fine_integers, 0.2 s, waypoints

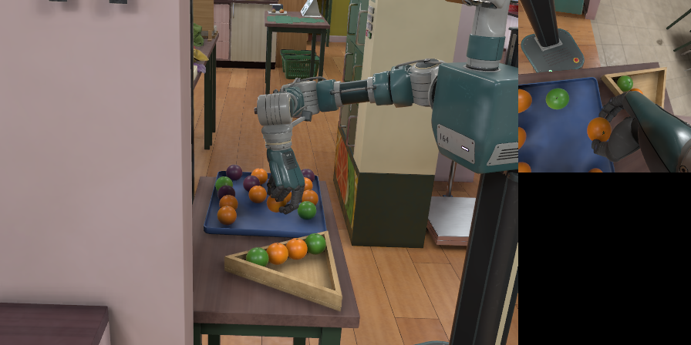R 487 -107 851, 16 -41 -90, -35 83 -44, 38, tips 15 19 124, 24 72 125, 6 72 125, -10 40 58, -21 41 53. Camera 973 1044 1419, -33 -87 -37, -94 34 3
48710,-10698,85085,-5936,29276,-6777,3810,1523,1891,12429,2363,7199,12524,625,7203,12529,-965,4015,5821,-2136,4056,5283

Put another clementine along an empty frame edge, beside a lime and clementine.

50453,-5927,85925,-6314,29156,-6736,2354,1614,2927,12287,2294,6679,12487,615,6684,12395,-970,4102,5661,-2120,4139,5209
